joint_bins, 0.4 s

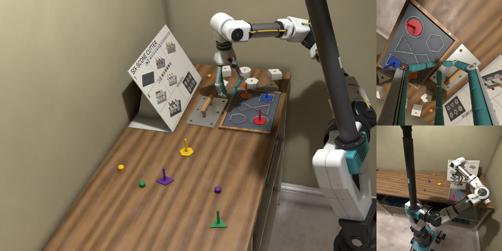R joints 143 45 -96 102 118 -104 35, 624 -217 104, -2 -1 -100, 92 39 -3, 23, tips 0 -18 200, 15 9 200, -16 9 199. Torso joints 124. Base. Camera -120 1110 1074, 47 -66 -59, -84 -53 -7

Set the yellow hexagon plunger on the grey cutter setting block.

127 91 131 116 134 139 151 32 128 128 128 128 128 128 128 128 128 127 128 128 128
